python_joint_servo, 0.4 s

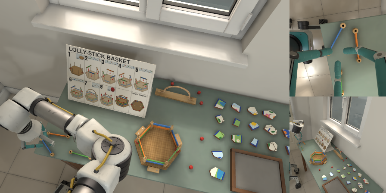R joints 63 9 -94 89 -117 82 -69, 371 120 84, 0 0 -100, 88 -48 0, 27, tips 0 -20 199, 18 10 200, -17 10 200. Torso joints 458. Base. Camera 287 -320 972, 46 12 -88, 36 -93 6
arm.servo_j([1.097, 0.158, -1.634, 1.554, -2.046, 1.438, -1.201])
arm.gripper.move(0.027)
arm.move_thumb(0.000, -0.020, 0.199)
arm.move_index(0.018, 0.010, 0.200)
arm.move_middle(-0.017, 0.010, 0.200)
torso.move(0.458)
base.move(0.000, 0.000, 0.000)

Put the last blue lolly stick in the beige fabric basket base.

arm.servo_j([1.047, 0.101, -1.672, 1.459, -2.089, 1.374, -1.245])
arm.move_thumb(0.000, -0.019, 0.199)
arm.move_middle(-0.018, 0.011, 0.199)
